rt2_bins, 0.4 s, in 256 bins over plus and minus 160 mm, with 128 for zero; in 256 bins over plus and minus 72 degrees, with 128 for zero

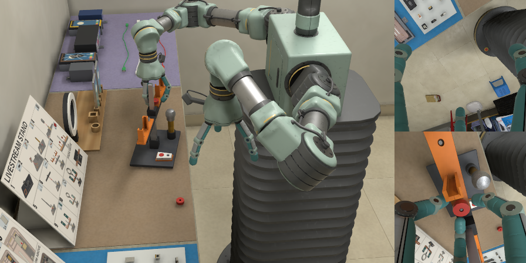R 467 -210 981, -7 8 -99, -54 84 11, 39, tips 0 -27 146, 24 13 147, -24 13 146. L 303 350 1189, 0 0 -100, 0 -100 0, 142, tips 0 82 147, 71 -41 147, -71 -41 147. Base. Camera 433 1345 1959, -6 -81 -59, -100 8 -1

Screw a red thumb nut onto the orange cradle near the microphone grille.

0 128 128 128 128 128 128 223 128 137 128 119 123 128 136 123 128 128 128 128 128 128 128 0 128 128 128 128 128 128 128 128 128 128 128 128
